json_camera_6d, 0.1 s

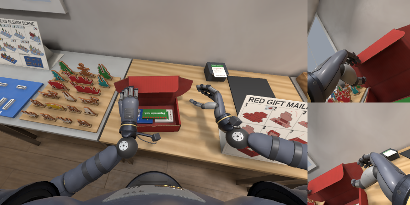R 184 -36 566, -79 -33 52, 49 -84 21, 55, tips 15 12 124, 21 82 125, 4 82 126, -13 82 122, -27 85 109. L -80 -23 583, -1 -43 90, 1 90 43, 55, tips 15 -12 124, 21 -79 126, 4 -83 126, -12 -82 121, -28 -84 109. Base. Head 0 56. Camera 1449, 0 -57 -82
{"right": {"position": [0.184, -0.036, 0.566], "rotation": [-0.365, -0.424, -0.829, 0.494, -0.843, 0.213], "gripper": 0.055, "thumb": [0.015, 0.012, 0.124], "index": [0.021, 0.082, 0.125], "middle": [0.004, 0.082, 0.126], "ring": [-0.013, 0.082, 0.122], "little": [-0.027, 0.085, 0.109]}, "left": {"position": [-0.080, -0.023, 0.583], "rotation": [1.000, -0.013, 0.010, 0.007, 0.904, 0.427], "gripper": 0.055, "thumb": [0.015, -0.012, 0.124], "index": [0.021, -0.079, 0.126], "middle": [0.004, -0.083, 0.126], "ring": [-0.012, -0.082, 0.121], "little": [-0.028, -0.084, 0.109]}, "base": [0.000, 0.000, 0.000], "head": [0.000, 0.969]}

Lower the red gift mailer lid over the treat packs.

{"right": {"position": [0.195, -0.050, 0.577], "rotation": [-0.284, -0.517, -0.807, 0.615, -0.744, 0.260], "gripper": 0.055, "thumb": [0.015, 0.011, 0.124], "index": [0.021, 0.082, 0.126], "middle": [0.004, 0.082, 0.126], "ring": [-0.013, 0.083, 0.122], "little": [-0.028, 0.084, 0.110]}, "left": {"position": [-0.081, -0.022, 0.592], "rotation": [1.000, -0.013, 0.011, 0.007, 0.918, 0.396], "gripper": 0.050, "thumb": [0.015, -0.011, 0.124], "index": [0.021, -0.074, 0.125], "middle": [0.004, -0.079, 0.126], "ring": [-0.012, -0.082, 0.121], "little": [-0.028, -0.084, 0.109]}, "base": [0.000, 0.000, 0.000], "head": [0.001, 0.969]}
